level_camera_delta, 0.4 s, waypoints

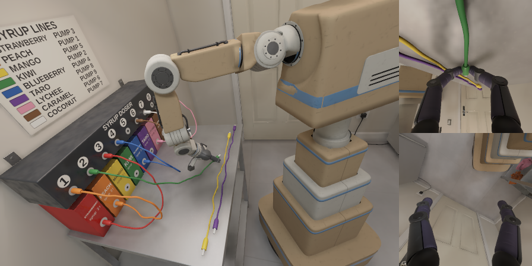R 696 324 954, 0 100 0, -97 0 -25, 126, tips 0 -74 146, 0 74 147. L -60 592 619, 41 81 41, -71 0 70, 9, tips 0 14 145, 0 -12 146. Base. Camera 609, -13 57 81, 98 22 0

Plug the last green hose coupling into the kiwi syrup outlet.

R500500500500500500500 L500489500500500500491t500494498i500509497 B500500500
